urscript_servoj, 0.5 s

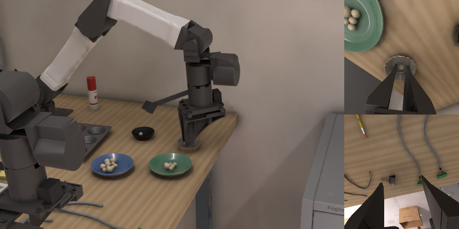R joints 0 22 78 77 89 4, 399 -296 122, 5 2 -100, 6 100 2, 75. L joints 1 41 70 66 92 37, 479 272 24, 4 4 -100, -58 81 1, 19. Camera 906 -900 667, -33 85 -42, 94 35 -4
servoj([-0.0045, 0.3830, 1.3571, 1.3514, 1.5523, 0.0611]) # right
rq_move(0) # right
servoj([0.0212, 0.7219, 1.2185, 1.1602, 1.6137, 0.6435]) # left
rq_move(191) # left

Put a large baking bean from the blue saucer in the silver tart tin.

servoj([0.0178, 0.6238, 1.1207, 1.3429, 1.6116, 0.6365]) # left
